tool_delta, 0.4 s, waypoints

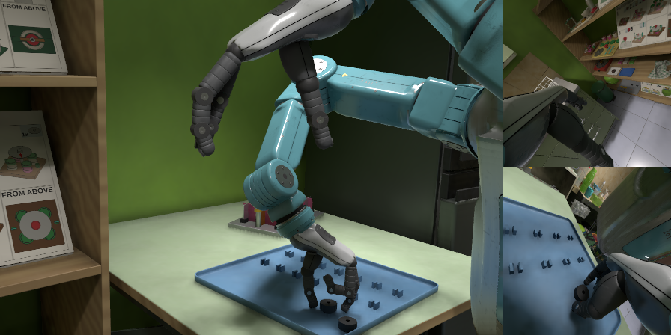R 141 379 832, 0 100 0, 97 0 -24, 23, tips 15 21 124, 15 73 125, 6 43 74. L 15 63 493, 1 100 0, 95 -1 31, 96, tips 15 12 123, 21 -106 124, 4 -106 125. Base. Camera 400, 1 18 98, 100 -3 0

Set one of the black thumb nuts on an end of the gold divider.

R500500500500500500490t500507500i499494500m500500500 L500500500 B500500500
